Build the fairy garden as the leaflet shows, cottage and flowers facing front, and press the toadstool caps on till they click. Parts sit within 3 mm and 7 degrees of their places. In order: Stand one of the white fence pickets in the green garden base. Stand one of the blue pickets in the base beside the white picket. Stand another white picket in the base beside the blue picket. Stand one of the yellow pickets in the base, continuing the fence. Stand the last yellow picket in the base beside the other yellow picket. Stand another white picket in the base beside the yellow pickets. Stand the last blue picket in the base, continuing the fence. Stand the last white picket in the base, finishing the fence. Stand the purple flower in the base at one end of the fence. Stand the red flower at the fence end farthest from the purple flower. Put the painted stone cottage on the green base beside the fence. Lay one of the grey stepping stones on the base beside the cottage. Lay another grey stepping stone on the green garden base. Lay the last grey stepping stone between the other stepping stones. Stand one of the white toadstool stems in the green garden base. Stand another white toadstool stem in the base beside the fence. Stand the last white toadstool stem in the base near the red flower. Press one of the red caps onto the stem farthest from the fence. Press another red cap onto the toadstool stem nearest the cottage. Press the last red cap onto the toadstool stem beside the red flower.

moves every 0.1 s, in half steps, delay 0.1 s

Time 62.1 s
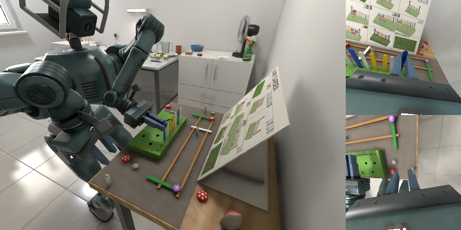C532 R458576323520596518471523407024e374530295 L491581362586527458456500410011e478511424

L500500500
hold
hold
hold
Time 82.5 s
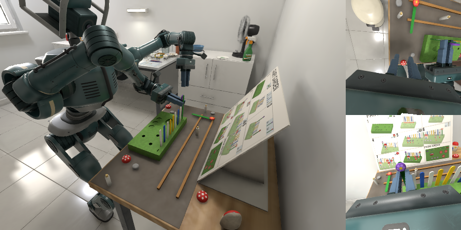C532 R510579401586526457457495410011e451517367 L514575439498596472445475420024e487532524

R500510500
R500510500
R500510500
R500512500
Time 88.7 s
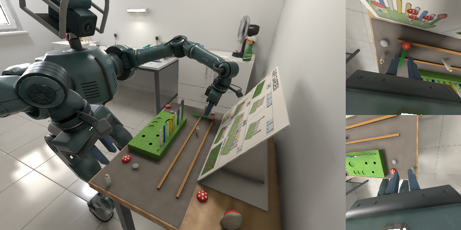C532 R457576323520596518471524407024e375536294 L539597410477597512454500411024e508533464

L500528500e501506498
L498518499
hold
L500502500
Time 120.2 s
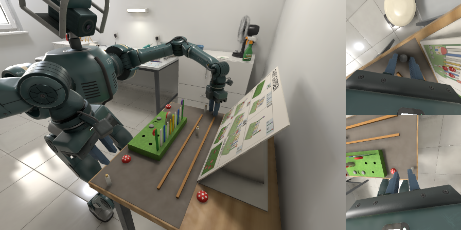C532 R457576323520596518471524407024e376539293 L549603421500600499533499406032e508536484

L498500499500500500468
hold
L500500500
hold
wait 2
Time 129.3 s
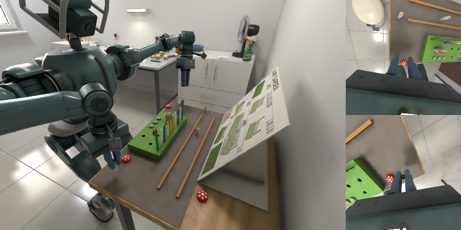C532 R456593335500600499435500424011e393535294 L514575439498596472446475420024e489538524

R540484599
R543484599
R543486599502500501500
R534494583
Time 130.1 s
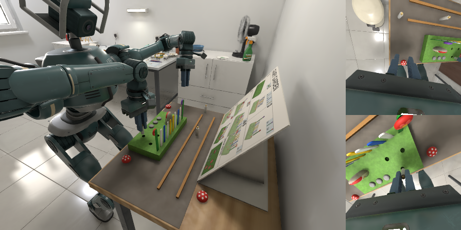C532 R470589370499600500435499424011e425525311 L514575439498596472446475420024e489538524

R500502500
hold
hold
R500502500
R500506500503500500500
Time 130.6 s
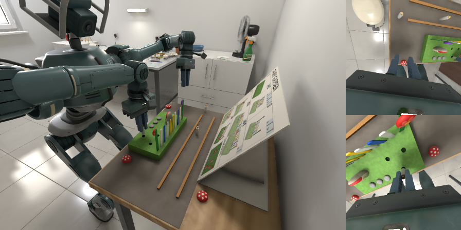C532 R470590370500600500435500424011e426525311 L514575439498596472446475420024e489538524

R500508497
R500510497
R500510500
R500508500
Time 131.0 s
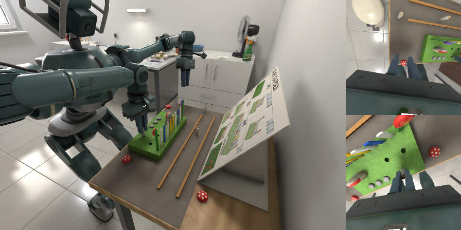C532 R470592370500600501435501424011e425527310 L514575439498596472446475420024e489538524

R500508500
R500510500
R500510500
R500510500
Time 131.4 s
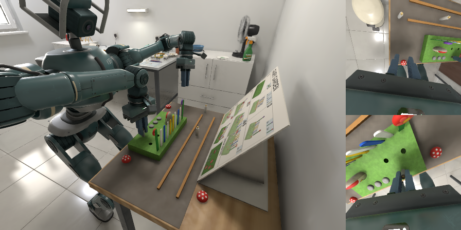C532 R470594370500600501435501424011e426528310 L514575439498596472446475420024e489538524

R500510500
R500508500
R500506500500500500510
R500502500500500500508
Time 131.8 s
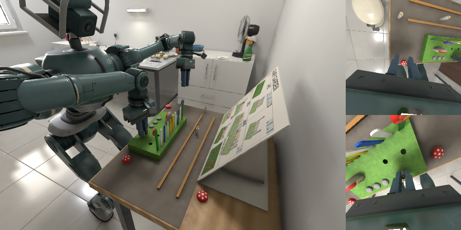C532 R470596370500600501435501424011e426528310 L514575439498596472446475420024e489538524

hold
hold
hold
hold
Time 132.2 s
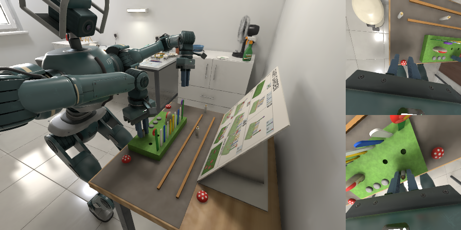C532 R470596370500600501435501424019e426529310 L514575439498596472446475420024e489538524

hold
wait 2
R501494498
R503486500
R506472502500502500500
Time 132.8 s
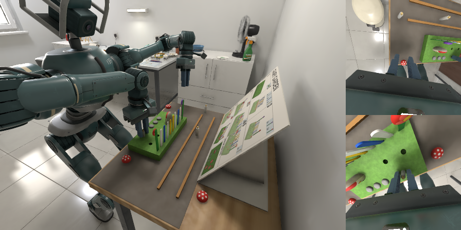C532 R470595370500600501435501424019e426528310 L514575439498596472446475420024e489538524

R512458504500508500505
R530448506500518500500
R550444509500528500500
R571440511499538502500e534466546
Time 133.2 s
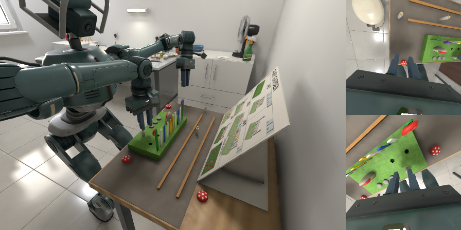C532 R475586371500600501428501431024e427525312 L514575439498596472446475420024e489538524

R586438514499548502500e542466559
R590448515500550500500e545476561
R588466514500550500500
R590498515498550499500
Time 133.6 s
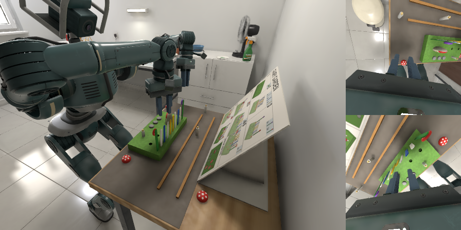C532 R493574374499600501408500460024e435519324 L514575439498596472446475420024e489538524

R592528516498552499500
R591548513498552499500
R585556511498548499500
R575560512500540497500
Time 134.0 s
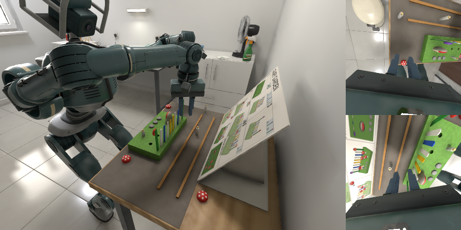C532 R512580378499600500400499497024e447523338 L514575439498596472446475420024e489538524

R562556510500534497500
R538540505500522497500
R518524503500510500500
R507512500
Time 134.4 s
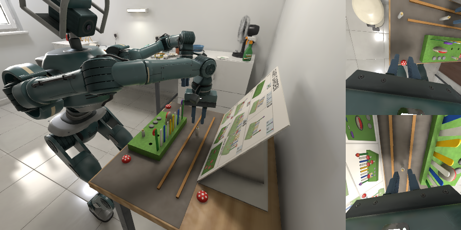C532 R523590380499600500402499518024e454532350 L514575439498596472446475420024e489538524

hold
hold
hold
R500514500
R500526500
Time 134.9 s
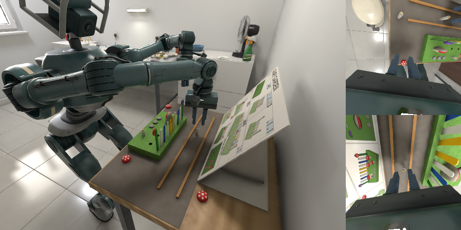C532 R524591380499600500402499519024e455533351 L514575439498596472446475420024e489538524

R498538499498500499500
R498540499
R498532499
R500520500
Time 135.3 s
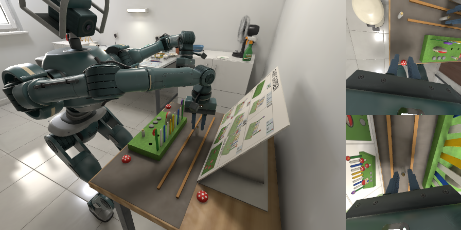C532 R523598380500600499402500519024e455536349 L514575439498596472446475420024e489538524

R500510500
hold
hold
R499498502500500500476
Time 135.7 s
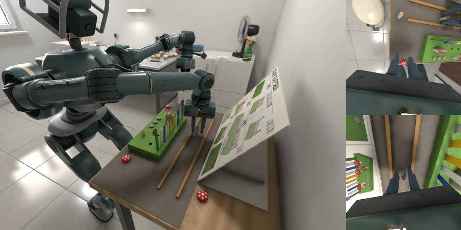C532 R523601380500600499402500519024e456537349 L514575439498596472446475420024e489538524

hold
R500500500
hold
hold
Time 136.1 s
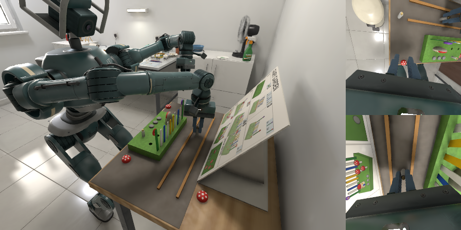C532 R523600380500600499402500519011e456537349 L514575439498596472446475420024e489538524

hold
R500490500
R494476501
R477452501
R458434500e475444470
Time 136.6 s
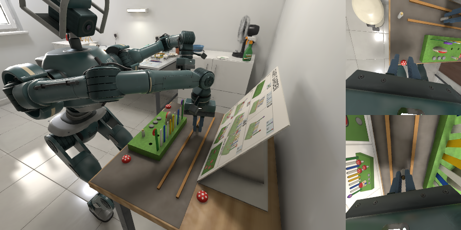C532 R523598380500600499402500519011e455536349 L514575439498596472446475420024e489538524

R438418498
R422410499
R418410498
R419420496
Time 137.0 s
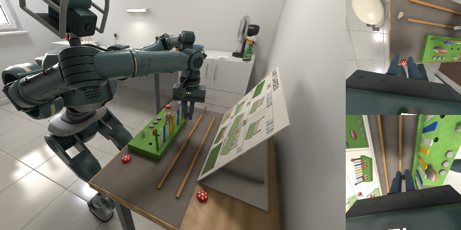C532 R511581380501600499402501519011e447522340 L514575439498596472446475420024e489538524

R424454493
R432494486
R438542473
R444576468502500501500e467518447
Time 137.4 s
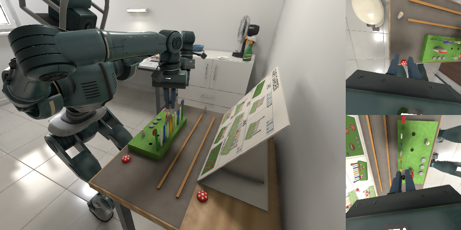C532 R494571378501600499402501519011e437514330 L514575439498596471446475420024e489538524

R456584472e477522457
R469570481
R484546488
R493524495
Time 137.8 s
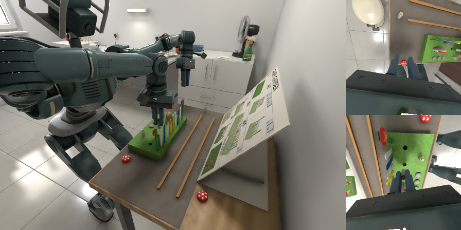C532 R485587372500600500402500519011e432518320 L514575439498596471446475420024e489538524

R500510497
hold
hold
hold
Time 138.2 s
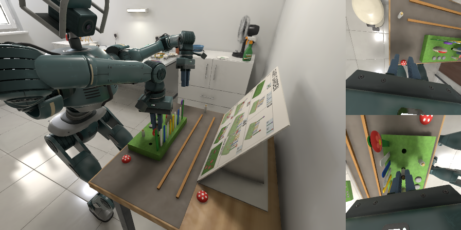C532 R484590371500600500402500519011e432520319 L514575439498596472446475420024e489538524

R500502500
R500506500
R500510500
R500510500
R500510500
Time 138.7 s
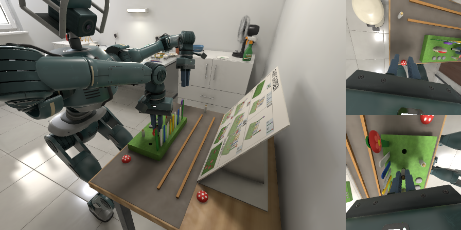C532 R484592371500600500402500519011e432520319 L514575439498596472446475420024e489538524

R500508500
R500508500
R498510499
R500514500
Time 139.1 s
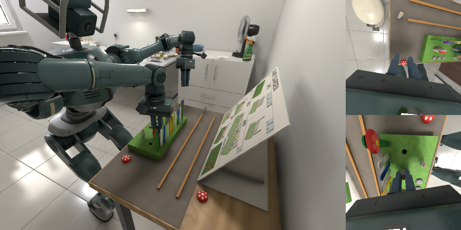C532 R484593371500600500402500519011e432521319 L514575439498596472446475420024e489538524

R500520500
R500500500
hold
hold
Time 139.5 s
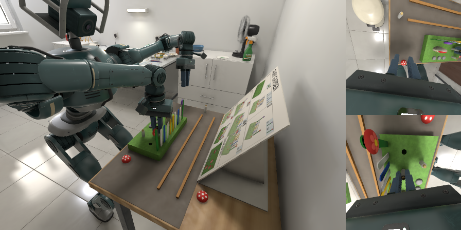C532 R484593371500600500402500519011e432521319 L514575439498596472446475420024e489538524

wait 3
R500500500
R498502499
R497504500
R498508499
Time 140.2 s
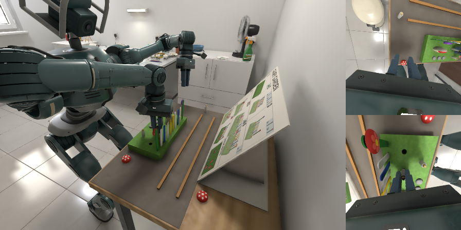C532 R484593371500600500402500519011e432521319 L514575439498596472446475420024e489538524

R500510500
R500512500
R500510500
R500508500
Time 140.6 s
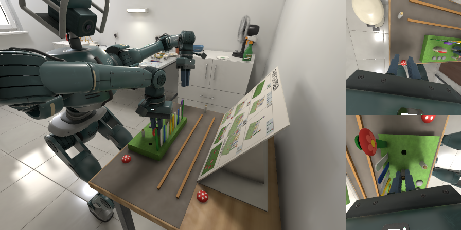C532 R484595371500600500402500519011e433522319 L514575439498596472446475420024e489538524

R500504500500500500510
R500502500500500500508
hold
hold
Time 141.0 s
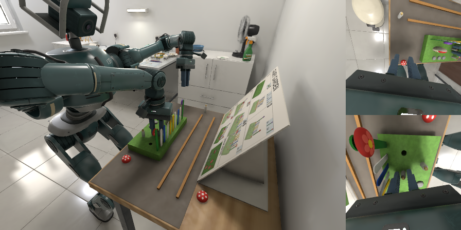C532 R483596371500600500402500519021e433523319 L514575439498596472446475420024e489538524

hold
hold
R500492500 L512504494502502497500
R500482500 L525510486502502494500
R498470496501494498500 L545520475504504488500
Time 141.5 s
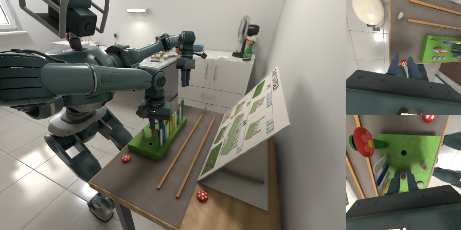C532 R483596371500600500402500519019e433523319 L515575439499596472445476420024e489537523

R492462487501486498505 L564530465507506483500
R480462466503470495500 L580536456509508480500
R469468444506452492500 L588538452511510478500e538488436
R459472427505436489500 L577538457509508480500e531490443
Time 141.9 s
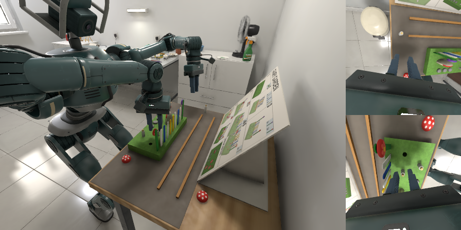C532 R482588367502600502400502507024e427521315 L528581432508597477439486422024e496536514

R453476418505428486500 L556534469507506483500e522496455
R449476412503424485500 L534526483505504489500
R449478412500424483500e392534452 L516516492
R451478414498424482500e392536462 L507508497
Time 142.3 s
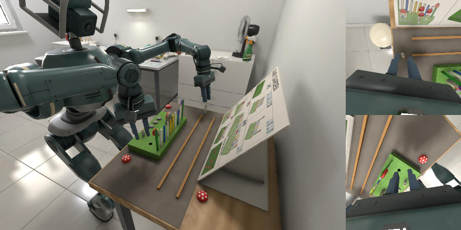C532 R472583350509599509410512458024e407527300 L541588425518597482435498424024e501535504

R453478415498426482500e398536474
R456478417497430480500
R460480425496436482500 L500500500
R471486448496454488500
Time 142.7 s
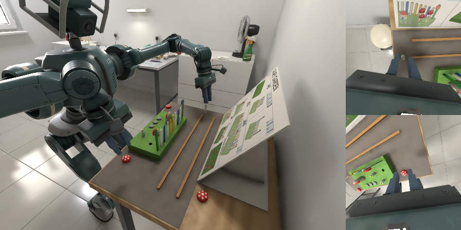C532 R462578331517597516448523418024e384535294 L542589425519597482435499424024e502535504

R485492470496472492500
R492496487
hold
R500500500500500500500
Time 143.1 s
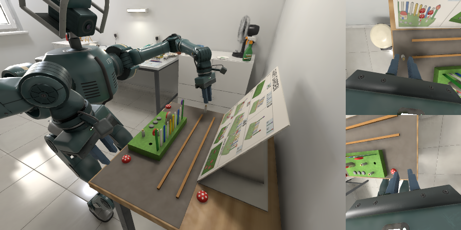C532 R457576323520596518471523407024e376539293 L542589425519597482435499424024e502535504

hold
hold
L498512499
L498524499500500497500
L497536498
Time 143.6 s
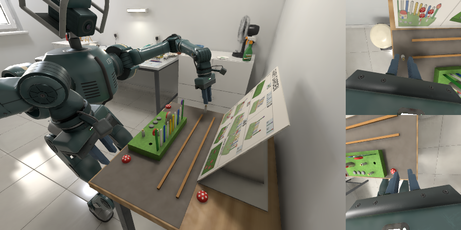C532 R457576323520596518471523407024e376539293 L541591424519597482435499424024e502535504

L497540498
L498532499
L500520500
L500508500
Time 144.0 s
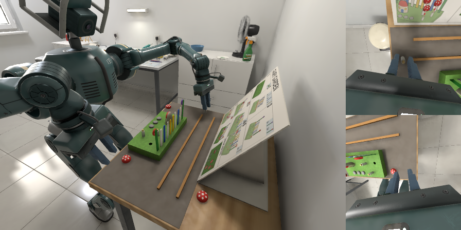C532 R457576323520596518471523407024e376539293 L541598424520596482435499424024e502538504

hold
hold
L500500500500500500476
hold
hold
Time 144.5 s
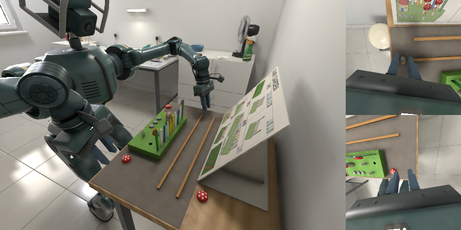C532 R457576323520596518471523407024e376539293 L541599424520596482435499424020e503539504

hold
hold
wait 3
L498490499
L493478495
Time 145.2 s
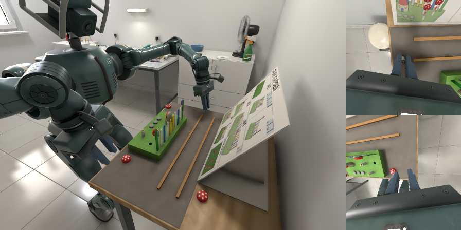C532 R457576323520596518471523407024e376539293 L541599424520596482435499424011e503539504

L483462483
L470450469
L453442452
L441436438e505456452
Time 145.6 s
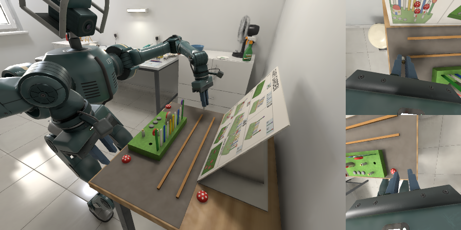C532 R457576323520596518471523407024e376539293 L537591420520596482435499424011e503535502

L434434431e503450443
L432434430e500452441
L433438433
L436442435
